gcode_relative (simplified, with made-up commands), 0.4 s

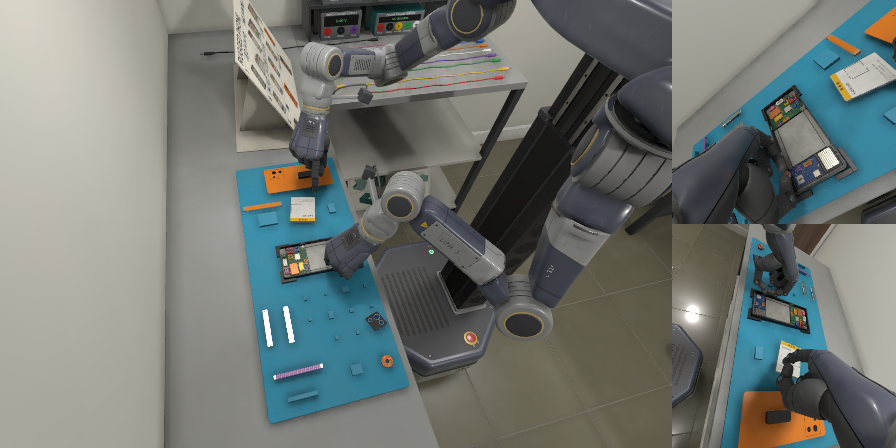R 415 -157 875, -10 -17 -98, 48 86 -19, 0, tips 33 78 94, 29 110 121, 5 40 64, -10 37 59, -22 38 55. L 399 92 826, -19 -1 -98, -98 -5 19, 0, tips 18 -35 106, 19 -55 108, 6 -44 68, -10 -41 61, -21 -40 55. Base. Camera 553 447 1518, -18 -55 -82, -97 24 5

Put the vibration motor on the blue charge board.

T2 G91 G1 X-8.8 Y-8.7 Z-2.9 A-0.3 B0.6 C-1.4 S0.0
